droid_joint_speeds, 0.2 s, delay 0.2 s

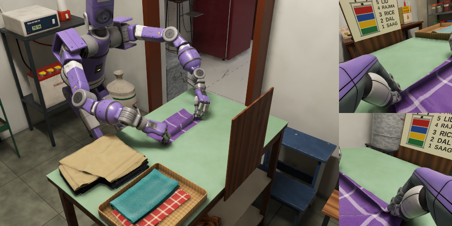R joints 86 25 -33 53 78 -54 -16, 715 -147 831, 4 47 -88, 92 33 22, 0, tips 12 47 124, 22 49 125, 1 52 127, -13 47 121. L joints 129 23 -141 58 29 20 114, 714 98 830, 5 -46 -88, -92 33 -22, 0, tips 15 -47 123, 22 -54 127, 3 -47 126, -12 -47 122. Torso joints 348. Base. Camera 1569 -1061 1766, -56 62 -54, 75 66 -2

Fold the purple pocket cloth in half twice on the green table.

[0.49, -0.29, -0.09, -0.92, 0.03, -0.41, -0.09, 1.00, 0.000, 0.000, 0.000, 0.000, 0.000, 0.000, 0.000, 0.000, 0.000, 0.000, 0.000, 0.000, -0.18, -0.32, -0.19, -0.86, -0.71, 0.81, 1.24, 1.00, 0.000, 0.000, 0.000, 0.000, 0.000, 0.000, 0.000, 0.000, 0.000, 0.000, 0.000, 0.000, 0.000, 0.000, 0.000, 0.00]
